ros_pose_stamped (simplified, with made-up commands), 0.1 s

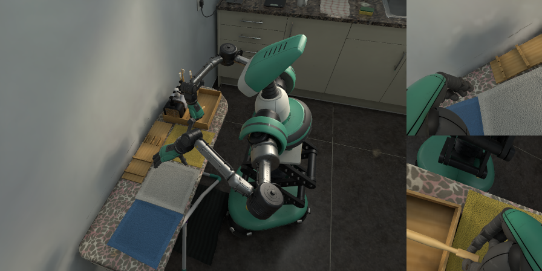R 478 -14 866, 47 -18 -87, -81 30 -50, 1, tips 15 35 124, 16 55 126, 7 45 62, -10 42 56, -22 41 51. L 431 379 995, 0 0 -100, -98 -17 0, 96, tips 15 12 123, 21 -106 124, 4 -107 125, -13 -107 122, -28 -105 102. Base. Camera 75 925 1903, 23 -61 -76, -95 -30 -5
right_pose: {position: {x: 0.4785, y: -0.0140, z: 0.8657}, orientation: {x: -0.552, y: 0.793, z: -0.215, w: 0.144}}
right_gripper: {position: 0.0008}
right_thumb: {thumb_x: 0.0153, thumb_y: 0.0346, thumb_z: 0.1240}
right_index: {index_x: 0.0161, index_y: 0.0555, index_z: 0.1256}
right_middle: {middle_x: 0.0067, middle_y: 0.0454, middle_z: 0.0625}
right_ring: {ring_x: -0.0104, ring_y: 0.0421, ring_z: 0.0562}
right_little: {little_x: -0.0219, little_y: 0.0414, little_z: 0.0508}
left_pose: {position: {x: 0.4314, y: 0.3795, z: 0.9947}, orientation: {x: -0.766, y: 0.643, z: -0.002, w: 0.001}}
left_gripper: {position: 0.0960}
left_thumb: {thumb_x: 0.0153, thumb_y: 0.0123, thumb_z: 0.1230}
left_index: {index_x: 0.0209, index_y: -0.1061, index_z: 0.1240}
left_middle: {middle_x: 0.0044, middle_y: -0.1069, middle_z: 0.1248}
left_ring: {ring_x: -0.0127, ring_y: -0.1068, ring_z: 0.1218}
left_little: {little_x: -0.0278, little_y: -0.1049, little_z: 0.1018}
base: {forward: 0.0000, left: 0.0000, turn_left: 0.000}

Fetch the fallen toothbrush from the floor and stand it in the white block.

right_pose: {position: {x: 0.4788, y: -0.0151, z: 0.8673}, orientation: {x: -0.545, y: 0.796, z: -0.219, w: 0.146}}
right_gripper: {position: 0.0000}
right_thumb: {thumb_x: 0.0163, thumb_y: 0.0451, thumb_z: 0.1208}
right_index: {index_x: 0.0181, index_y: 0.0437, index_z: 0.1214}
right_middle: {middle_x: 0.0067, middle_y: 0.0451, middle_z: 0.0632}
right_ring: {ring_x: -0.0106, ring_y: 0.0423, ring_z: 0.0561}
right_little: {little_x: -0.0214, little_y: 0.0412, little_z: 0.0509}
left_pose: {position: {x: 0.4314, y: 0.3793, z: 0.9947}, orientation: {x: -0.766, y: 0.643, z: -0.002, w: 0.001}}
left_thumb: {thumb_x: 0.0149, thumb_y: 0.0118, thumb_z: 0.1230}
left_index: {index_x: 0.0209, index_y: -0.1062, index_z: 0.1245}
left_middle: {middle_x: 0.0043, middle_y: -0.1067, middle_z: 0.1248}
left_ring: {ring_x: -0.0125, ring_y: -0.1073, ring_z: 0.1217}
left_little: {little_x: -0.0277, little_y: -0.1049, little_z: 0.1018}
